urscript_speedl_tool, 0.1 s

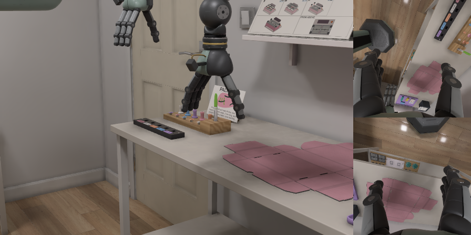R 91 239 1104, 0 100 0, -78 0 63, 126, tips 0 -75 145, 23 74 147, 0 74 147, -23 74 147. L -114 87 1409, 0 100 1, 63 -1 78, 126, tips 0 76 145, 23 -74 147, 0 -74 147, -23 -74 147. Base. Camera 448, 0 23 97, 100 1 0

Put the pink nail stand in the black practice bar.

speedl(in_tool([-0.005, 0.005, 0.001, 0.00, 0.00, 0.00]), a=5) # right
rq_move(0) # right
set_thumb([0.000, 0.000, 0.000]) # right
set_index([0.000, 0.000, 0.000]) # right
set_middle([0.000, 0.000, 0.000]) # right
set_ring([0.000, 0.000, 0.000]) # right
speedl(in_tool([0.006, 0.005, 0.003, 0.00, 0.00, 0.00]), a=5) # left
rq_move(0) # left
set_thumb([0.000, 0.000, 0.000]) # left
set_index([0.000, 0.000, 0.000]) # left
set_middle([0.000, 0.000, 0.000]) # left
set_ring([0.000, 0.000, 0.000]) # left
set_base([0.121, 0.132, -0.10])
